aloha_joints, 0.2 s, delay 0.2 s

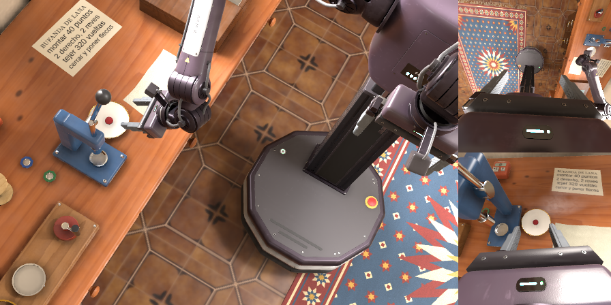R joints -11 66 -30 95 -28 -73 153, 331 -571 122, 10 -72 -68, -99 -14 0, 60. L joints 170 1 -124 92 -48 79 -172, 368 -63 693, 0 0 -100, -1 -100 0, 110. Torso joints 917. Camera 832 -219 1497, -37 -6 -93, -49 86 13
[2.962, 0.016, -2.159, 1.607, -0.835, 1.372, -2.999, 1.00, -0.198, 1.159, -0.522, 1.662, -0.481, -1.273, 2.674, 0.55, 0.917]

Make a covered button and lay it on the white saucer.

[2.961, 0.017, -2.158, 1.608, -0.836, 1.370, -2.998, 1.00, -0.222, 1.148, -0.482, 1.682, -0.503, -1.297, 2.675, 0.55, 0.917]
